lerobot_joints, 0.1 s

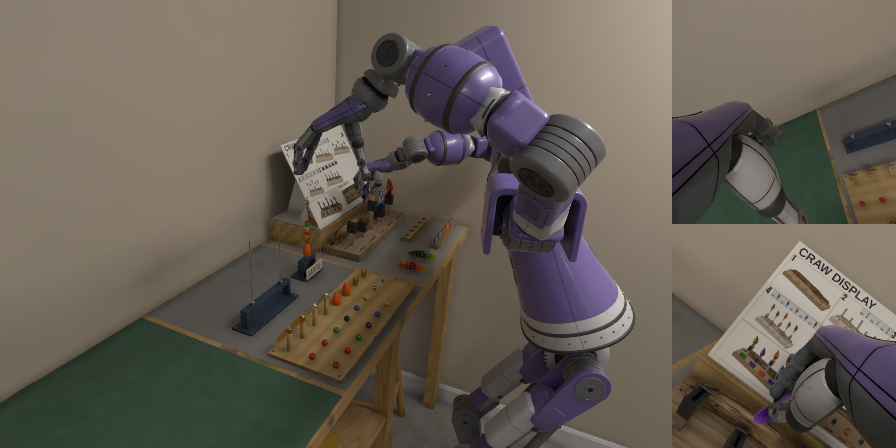R joints 117 96 -92 125 51 -50 52, 479 -393 188, 27 -2 -96, 95 -14 27, 10, tips 16 32 124, 23 51 124, 7 64 126, -10 43 55. L joints 23 126 36 101 116 -77 31, 433 299 463, 0 0 -100, -100 0 0, 96, tips 15 12 123, 21 -106 124, 4 -106 125, -13 -107 122. Torso joints 444. Base. Camera 249 1140 711, 19 -90 -38, -98 -22 3
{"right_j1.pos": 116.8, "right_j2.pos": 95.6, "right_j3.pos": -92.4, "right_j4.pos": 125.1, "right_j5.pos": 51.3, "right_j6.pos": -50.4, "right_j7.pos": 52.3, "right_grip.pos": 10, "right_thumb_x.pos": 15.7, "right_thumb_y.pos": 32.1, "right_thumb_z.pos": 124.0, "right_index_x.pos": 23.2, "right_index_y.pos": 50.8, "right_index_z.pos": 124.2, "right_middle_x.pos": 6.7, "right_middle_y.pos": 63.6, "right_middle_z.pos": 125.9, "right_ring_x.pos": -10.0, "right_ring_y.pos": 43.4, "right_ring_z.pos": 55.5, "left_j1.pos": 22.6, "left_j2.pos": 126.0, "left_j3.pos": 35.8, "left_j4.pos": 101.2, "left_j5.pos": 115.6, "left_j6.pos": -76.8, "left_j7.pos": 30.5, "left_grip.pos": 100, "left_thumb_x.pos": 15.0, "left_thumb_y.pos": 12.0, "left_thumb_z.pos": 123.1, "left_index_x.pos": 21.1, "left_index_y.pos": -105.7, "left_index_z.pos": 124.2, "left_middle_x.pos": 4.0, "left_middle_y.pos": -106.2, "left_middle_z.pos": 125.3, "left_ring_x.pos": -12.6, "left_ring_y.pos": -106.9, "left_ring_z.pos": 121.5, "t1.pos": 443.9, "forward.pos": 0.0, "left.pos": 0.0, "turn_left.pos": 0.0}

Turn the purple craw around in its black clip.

{"right_j1.pos": 116.3, "right_j2.pos": 89.5, "right_j3.pos": -91.3, "right_j4.pos": 128.1, "right_j5.pos": 41.5, "right_j6.pos": -68.7, "right_j7.pos": 72.5, "right_grip.pos": 0, "right_thumb_x.pos": 15.8, "right_thumb_y.pos": 41.2, "right_thumb_z.pos": 121.3, "right_index_x.pos": 23.1, "right_index_y.pos": 50.7, "right_index_z.pos": 124.2, "right_middle_x.pos": 5.5, "right_middle_y.pos": 55.1, "right_middle_z.pos": 122.5, "right_ring_x.pos": -10.7, "right_ring_y.pos": 42.7, "right_ring_z.pos": 55.9, "left_j1.pos": 22.6, "left_j2.pos": 126.0, "left_j3.pos": 35.8, "left_j4.pos": 101.2, "left_j5.pos": 115.6, "left_j6.pos": -76.7, "left_j7.pos": 30.5, "left_grip.pos": 100, "left_thumb_x.pos": 15.0, "left_thumb_y.pos": 12.0, "left_thumb_z.pos": 123.1, "left_index_x.pos": 21.1, "left_index_y.pos": -105.7, "left_index_z.pos": 124.2, "left_middle_x.pos": 4.0, "left_middle_y.pos": -106.2, "left_middle_z.pos": 125.3, "left_ring_x.pos": -12.6, "left_ring_y.pos": -106.9, "left_ring_z.pos": 121.5, "t1.pos": 443.9, "forward.pos": 0.0, "left.pos": 0.0, "turn_left.pos": 0.0}
